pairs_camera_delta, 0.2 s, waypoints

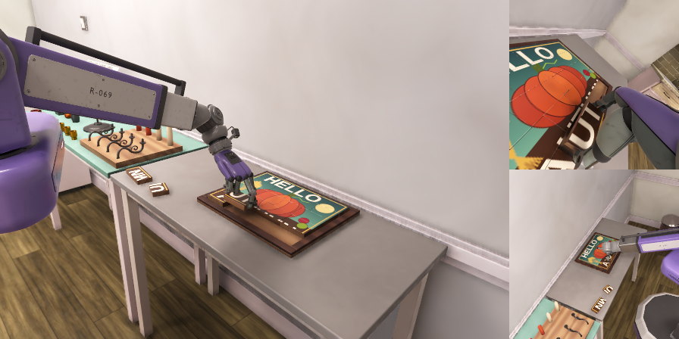R -39 77 1010, -1 92 40, 70 29 -65, 81, tips 16 -2 122, 24 95 122, 7 94 123, -8 29 64, -17 31 56. Base. Camera 1258, 2 -92 -40

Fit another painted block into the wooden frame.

position x=-1 y=+2 z=+3 rotation rx=-0.2 ry=+0.9 rz=+1.2 grip=-15 thumb thumb_x=-1 thumb_y=+16 thumb_z=+0 index index_x=+0 index_y=-5 index_z=+1 middle middle_x=+0 middle_y=-9 middle_z=+0 ring ring_x=+0 ring_y=+0 ring_z=-1 little little_x=+0 little_y=+0 little_z=+1 | base forward=+0 left=+0 turn_left=+0.0
